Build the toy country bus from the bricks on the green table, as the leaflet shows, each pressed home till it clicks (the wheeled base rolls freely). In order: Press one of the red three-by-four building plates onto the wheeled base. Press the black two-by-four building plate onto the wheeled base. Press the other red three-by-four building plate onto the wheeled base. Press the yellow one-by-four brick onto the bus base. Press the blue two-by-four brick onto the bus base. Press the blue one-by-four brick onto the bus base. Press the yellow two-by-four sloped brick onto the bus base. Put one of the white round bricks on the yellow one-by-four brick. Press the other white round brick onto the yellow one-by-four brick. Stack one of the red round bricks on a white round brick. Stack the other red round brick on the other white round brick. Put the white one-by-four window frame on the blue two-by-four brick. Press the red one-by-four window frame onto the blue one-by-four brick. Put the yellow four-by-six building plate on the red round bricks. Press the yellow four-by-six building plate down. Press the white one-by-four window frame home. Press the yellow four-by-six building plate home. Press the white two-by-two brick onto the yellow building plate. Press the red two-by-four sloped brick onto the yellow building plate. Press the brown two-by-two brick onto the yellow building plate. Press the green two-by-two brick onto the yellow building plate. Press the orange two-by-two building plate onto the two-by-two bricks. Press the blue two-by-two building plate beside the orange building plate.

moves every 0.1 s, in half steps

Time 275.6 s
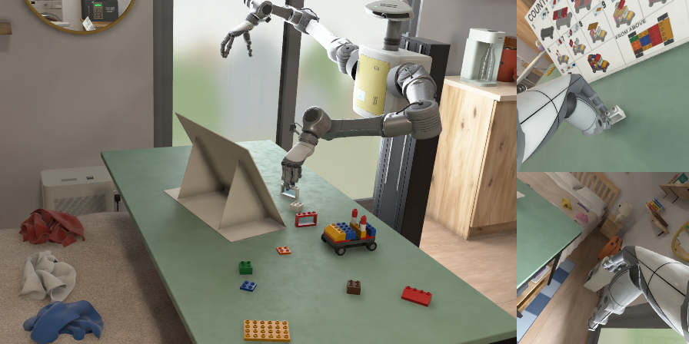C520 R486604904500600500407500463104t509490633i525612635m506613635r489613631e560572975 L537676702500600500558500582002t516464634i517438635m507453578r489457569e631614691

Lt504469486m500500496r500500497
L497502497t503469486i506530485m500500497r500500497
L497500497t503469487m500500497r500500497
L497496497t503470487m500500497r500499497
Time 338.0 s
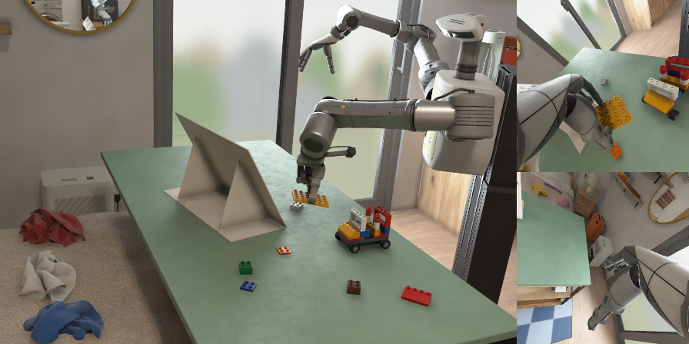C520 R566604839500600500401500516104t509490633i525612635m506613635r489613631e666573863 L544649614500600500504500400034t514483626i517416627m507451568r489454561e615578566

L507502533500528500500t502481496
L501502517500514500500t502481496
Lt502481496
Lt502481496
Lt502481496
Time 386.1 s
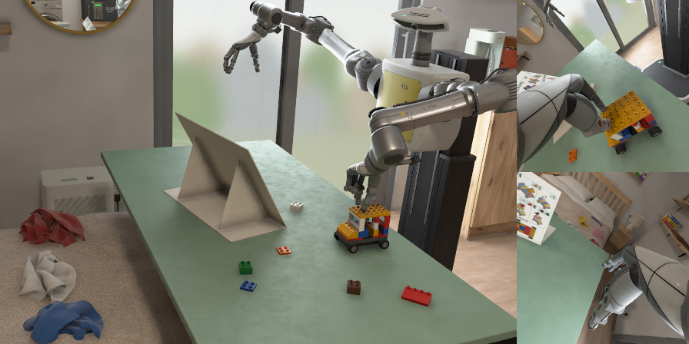C520 R493604819500600500407500463104t509490633i525612635m506613635r489613631e566573891 L579655621498600504535504406008t516467634i517433635m507453580r489456572e656572610

L491478502500508500500t499509500i500490500
L484466512499516499500t498509500i499490500
L466468537499526499500
L447480560499534499500i500497500e469478507
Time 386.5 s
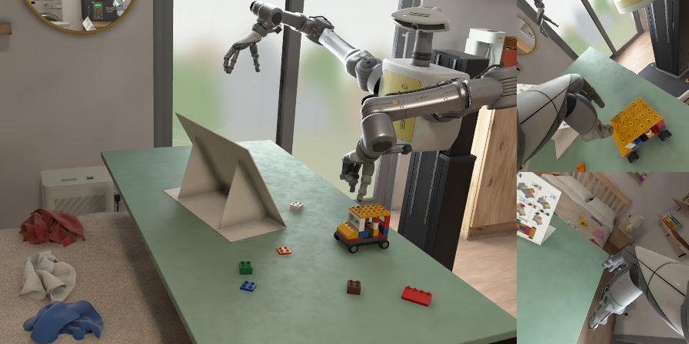C520 R493604819500600500407500463104t509490633i525612635m506613635r489613631e566573891 L576648625498600503524503403024t514477634i516421635m507453580r489456572e652570610

L435500574499538499500i500499500e447482508
L432516579499538499500e437490509
L433526578500538500500e434496512
L436532575500538500500e429498517
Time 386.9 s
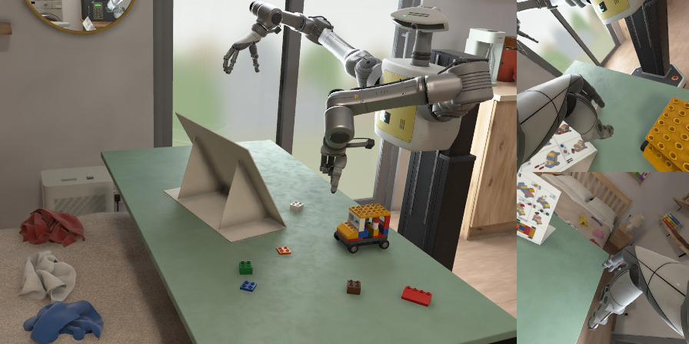C520 R493605819500600500407500463104t509490633i525612635m506613635r489613631e566573891 L561651644500600502492502400026t514479634i516420636m507453580r489456572e632570613

L436536575500538500500e427502521
L435538574499538501500e425506525
L436540573499538501500e427506530
L438542571499536501500e426508535
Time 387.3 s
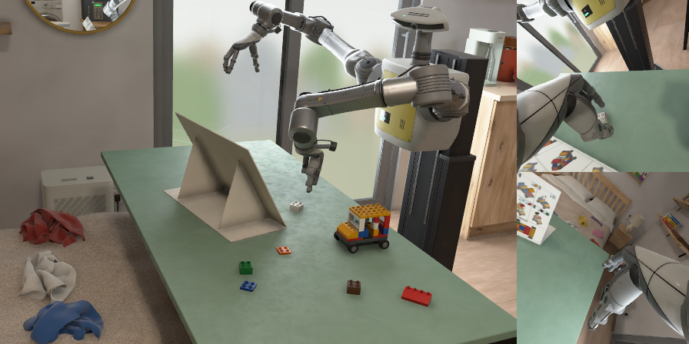C520 R493604819500600500407500463104t509490633i525612635m506613635r489613631e566573891 L550657659501600501467501405026t514479634i516420636m507453580r489456572e609575620

L441542568499534501500e432510538
L445540562499532501500e442510537
L457530545499524501500e459502530
L469522531500518503500
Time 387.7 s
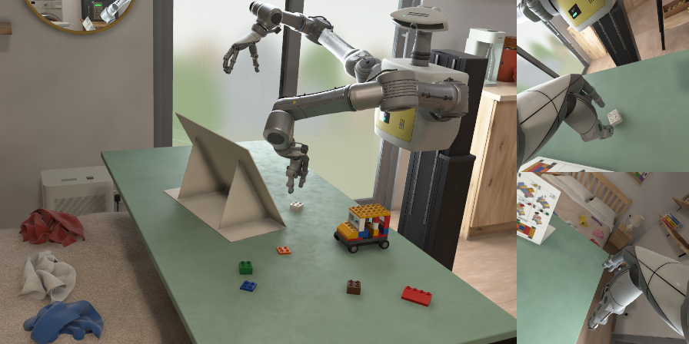C520 R493605820500600500407500463104t509490633i525612635m506613635r489613631e566573891 L539665672501600500447501415026t514479634i516420636m507453580r489456572e592581630

L482514513
hold
L496504496500500500500
hold
hold
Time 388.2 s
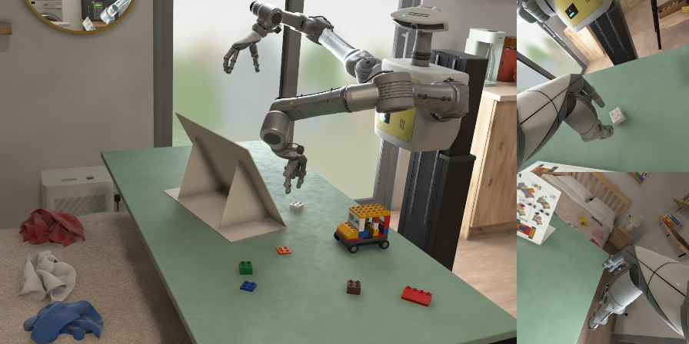C520 R493604819500600500407500463104t509490633i525612635m506613635r489613631e566573891 L537666674500600500443500418026t514479634i516420636m507453580r489456572e589583632

hold
hold
hold
L494504497
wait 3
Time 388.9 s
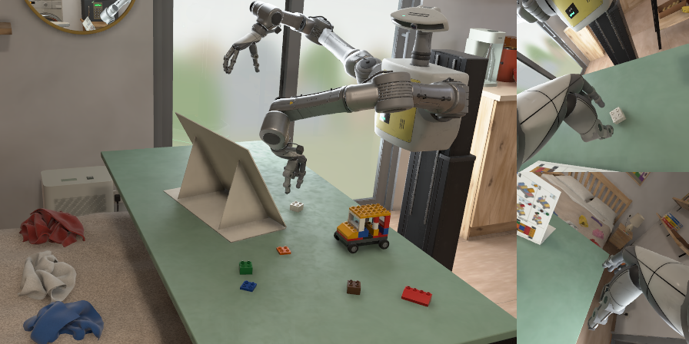C520 R493605819500600500407500463104t509490633i525612635m506613635r489613631e566573891 L537666674500600500443500418026t514479634i516420636m507453580r489456572e589583632

L508518506
L519536512
L518554511e519494485
L507564505e512504489
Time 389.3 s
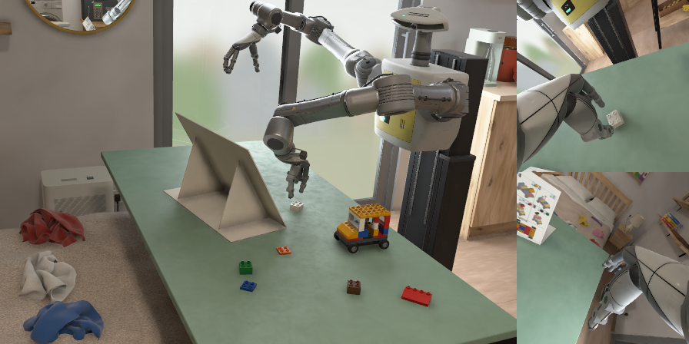C520 R493604819500600500407500463104t509490633i525612635m506613635r489613631e566573891 L540672677500600500443500418026t514479634i516420636m507453580r489456572e590585632

L500558500e512506489
L497544497e510500490
L496524496
hold
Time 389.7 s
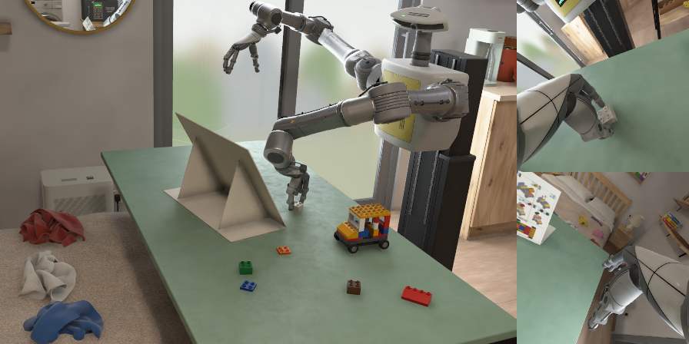C520 R493605819500600500407500463104t509490633i525612635m506613635r489613631e566573891 L541681677500600500444500417026t514479634i516420636m507453580r489456572e588590632

hold
hold
hold
Lt501496500i500504500
L497504497t501495500i500505500
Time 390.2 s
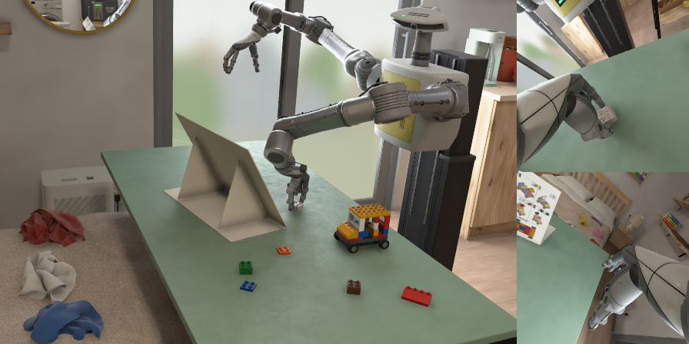C520 R493605819500600500407500463104t509490633i525612635m506613635r489613631e566573891 L541681677500600500443500418025t514478634i516421636m507453580r489456572e588590632

Lt501495500i500505500
Lt501496500i500505500
Lt501496500i500505500
Lt501496500i500506500
Lt500495499i500506499r500500499
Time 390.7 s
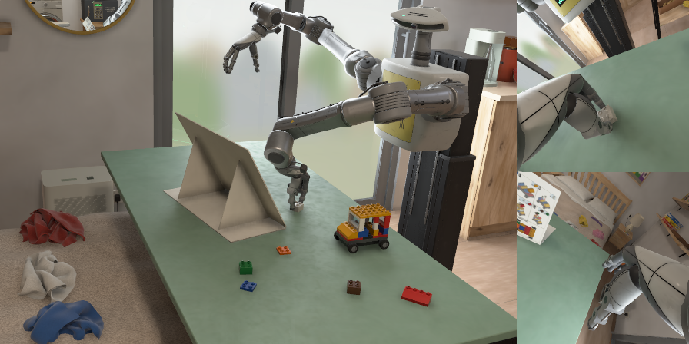C520 R493605819500600500407500463104t509490633i525612635m506613635r489613631e566573891 L541681677500600500443500418016t515472634i516427636m507453580r489456572e588590632

Lt501483495i502518494m500500498r500500497
Lt503471489i505529488m500500496r500500497
Lt504467487i506532486r500500497
L496502496t503466488m500500497r500500497
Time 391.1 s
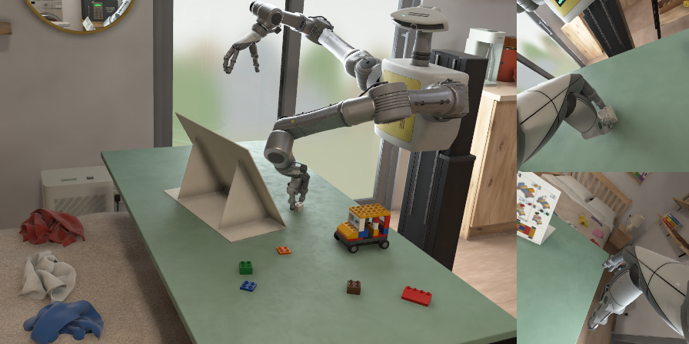C520 R493605819500600500407500463104t509490633i525612635m506613635r489613631e566573891 L541681677500600500443500418013t515471634i517429635m507453576r489456568e588590632

L496500496t503467488m500500497r500500497
L494496497t504467487m500500497r500500497
L496492498t504466487i506531487m500500497r500499497
L497486497t503467487m500500497r500499497
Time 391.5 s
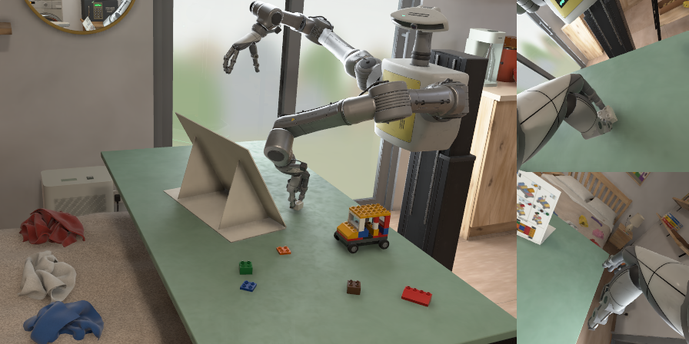C520 R493605819500600500407500463104t509490633i525612635m506613635r489613631e566573891 L541679677500600500443500418013t515471634i516429635m507453572r489456564e588589632

L497482497t503467487m500500497r500499497
L496480496t503467487m500500497
L496482496t503467487m500499497r500499498
L497490497t503467487
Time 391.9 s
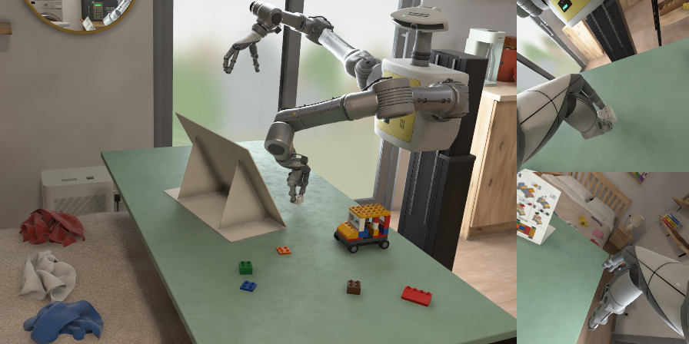C520 R493605819500600500407500463104t509490633i525612635m506613635r489613631e566573891 L541674677500600500444500417013t515470634i516429635m507452568r489455561e590587631

L497498497t503467487m500499499r500499499
Lt503467487
Lt503467487
Lt503467487
L497492497500498500500t503467487e519464491
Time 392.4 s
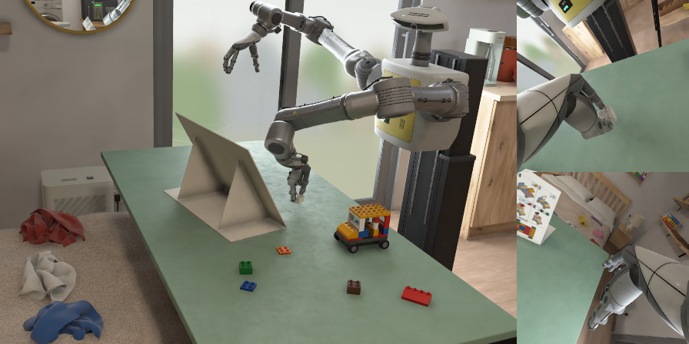C520 R493605819500600500407500463104t509490633i525612635m506613635r489613631e566573891 L541674677500600500444500417014t515470634i516429635m507451568r489454560e590586631

L497472494t503467487e529452487
L511456479500490500500t503467487e551444472
L531452455500478500500t503467487e584436452
L549454435501468499500t503467487e608438441
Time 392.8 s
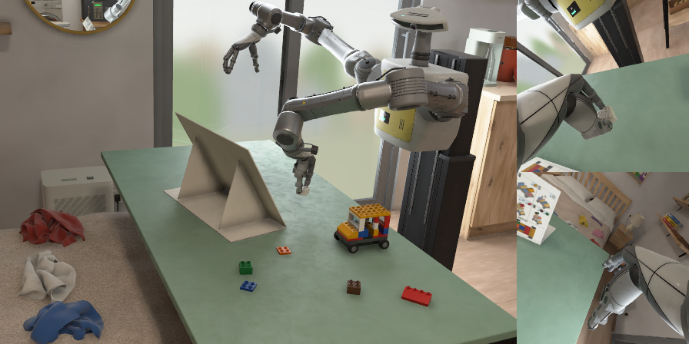C520 R493605820500600500407500463104t509490633i525612635m506613635r489613631e566573891 L546664671499600500453499412014t515470634i516429635m507451568r489454560e597579627

L558458427501466499500t503467487e623442441
L558458424501464499500t503467487e631448447
L558458424501464499500t502467487e635454454
L558460424501464499500t502467487e640456463
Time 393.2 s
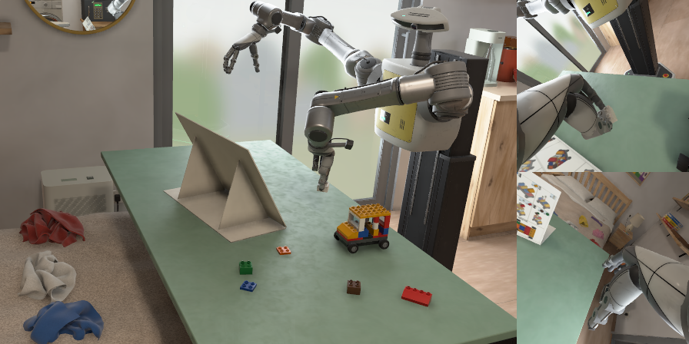C520 R493604819500600500407500463104t509490633i525612635m506613635r489613631e566573891 L559654656499600500478500402014t515470634i516429635m507451568r489454560e619571617

L560462423501464499500t502467487
L561464422501464499500t502467487
L561466422501466499500t502467487
L563472420500466497500t502467487
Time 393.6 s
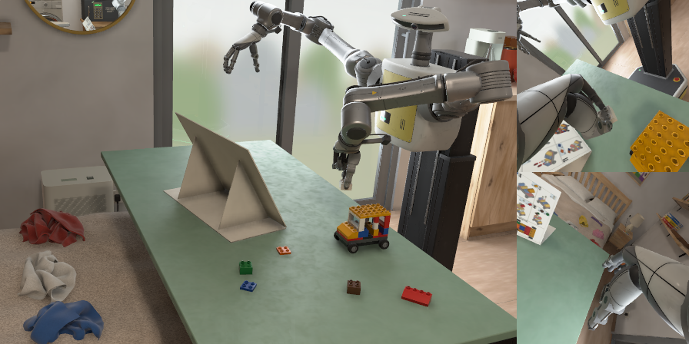C520 R493604819500600500407500463104t509490633i525612635m506613635r489613631e566573891 L573646640499600501505501400014t515470634i516429635m507451568r489454560e643568612

L561480419500464497500t502467487e639492500
L558496424501466499500t502467487e627498505
L549520435501470499500t502467487
L534538452499476499500t502467487i506532487
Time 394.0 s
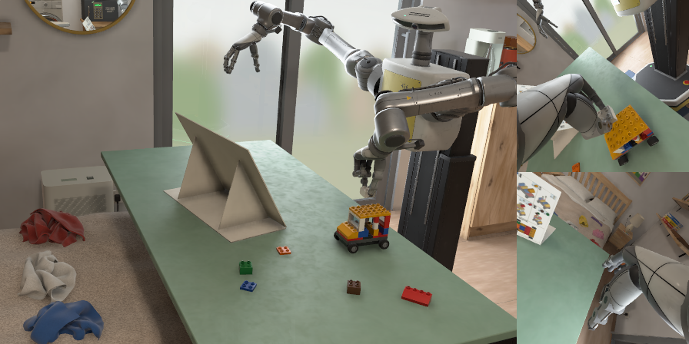C520 R493604819500600500407500463104t509490633i525612635m506613635r489613631e566573891 L585647625499600502528502404014t515470634i516429635m507451568r489454560e661568611

L514542474499484499500t502467487
L502532490499490499500t502467487
L499518499t502467487
L499506499500500500500t502467487
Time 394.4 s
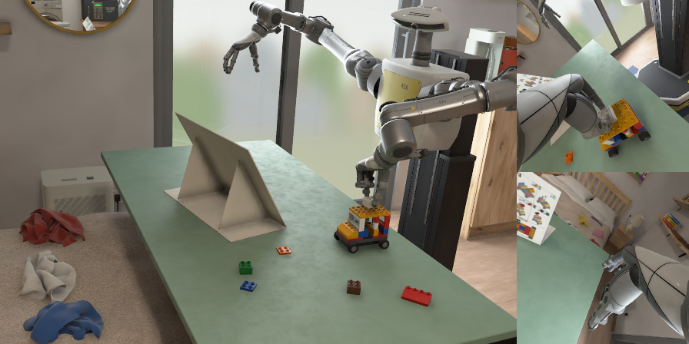C520 R493605819500600500407500463104t509490633i525612635m506613635r489613631e566573891 L586652623499600501534501406014t515470634i516429635m507451568r489454560e664570611

Lt502467487
Lt502467487
Lt501467487
Lt501467487
Lt501467487
Lt501467487
Lt501467487
Lt501467487
Lt501467487
Lt501467487
Lt501467487
Lt501467487
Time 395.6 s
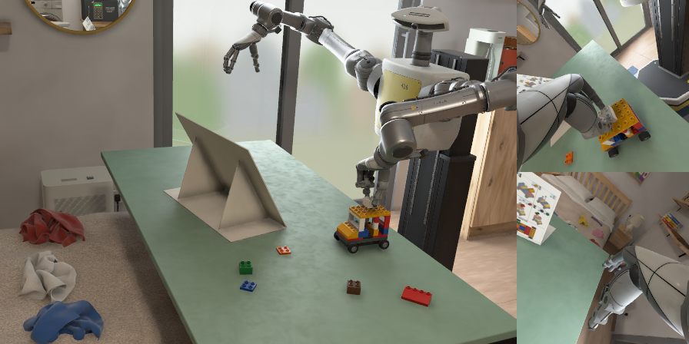C520 R493604819500600500407500463104t509490633i525612635m506613635r489613631e566573891 L586652623499600501534501406014t515470634i516429635m507451568r489454560e664570611

L497506497t501467487
L499512499499500501500t501467487
L499516499t501467487
L500512497t501467487
